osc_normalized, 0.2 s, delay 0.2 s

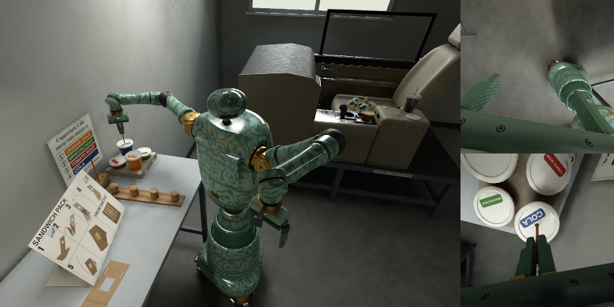R 243 -706 211, 0 -2 -100, 87 -50 1, 5. L 353 448 372, 0 0 -100, 0 -100 0, 110. Base. Camera 837 741 1072, -60 -55 -58, -68 73 1

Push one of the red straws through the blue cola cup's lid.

[0.002, -0.001, -0.062, 0.000, 0.000, 0.000, 0.87, 0.000, 0.000, 0.000, 0.000, 0.000, 0.000, -1.00, 0.000, 0.000, 0.000]
